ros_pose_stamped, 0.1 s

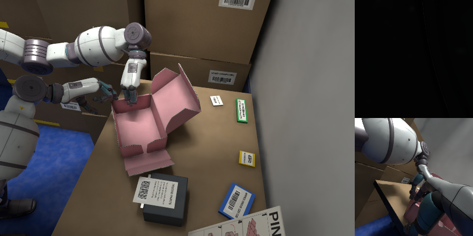R 673 102 813, 42 13 -90, 86 26 44, 48, tips 22 10 154, 21 103 155, 8 54 93. L 774 108 800, -3 -14 -99, 19 97 -14, 6, tips 24 -30 154, 26 -60 152, 9 -54 89. Base. Camera 808 -544 1415, 16 66 -74, 98 -18 5
right_pose: {position: {x: 0.6730, y: 0.1021, z: 0.8131}, orientation: {x: 0.581, y: 0.781, z: 0.182, w: 0.137}}
right_gripper: {position: 0.0484}
right_thumb: {thumb_x: 0.0215, thumb_y: 0.0097, thumb_z: 0.1536}
right_index: {index_x: 0.0213, index_y: 0.1028, index_z: 0.1547}
right_middle: {middle_x: 0.0080, middle_y: 0.0541, middle_z: 0.0927}
left_pose: {position: {x: 0.7739, y: 0.1082, z: 0.8002}, orientation: {x: -0.096, y: -0.993, z: 0.071, w: 0.008}}
left_gripper: {position: 0.0065}
left_thumb: {thumb_x: 0.0236, thumb_y: -0.0302, thumb_z: 0.1537}
left_index: {index_x: 0.0259, index_y: -0.0602, index_z: 0.1522}
left_middle: {middle_x: 0.0086, middle_y: -0.0540, middle_z: 0.0885}
base: {forward: 0.0000, left: 0.0000, turn_left: 0.000}

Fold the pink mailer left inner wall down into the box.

right_pose: {position: {x: 0.6755, y: 0.1005, z: 0.7986}, orientation: {x: 0.587, y: 0.784, z: 0.163, w: 0.122}}
right_gripper: {position: 0.0450}
right_thumb: {thumb_x: 0.0214, thumb_y: 0.0095, thumb_z: 0.1536}
right_index: {index_x: 0.0223, index_y: 0.0955, index_z: 0.1548}
left_pose: {position: {x: 0.7756, y: 0.1048, z: 0.7977}, orientation: {x: -0.098, y: -0.992, z: 0.074, w: 0.009}}
left_gripper: {position: 0.0000}
left_thumb: {thumb_x: 0.0225, thumb_y: -0.0430, thumb_z: 0.1511}
left_index: {index_x: 0.0259, index_y: -0.0592, index_z: 0.1519}
left_middle: {middle_x: 0.0086, middle_y: -0.0540, middle_z: 0.0845}
base: {forward: 0.0000, left: -0.0001, turn_left: 0.000}
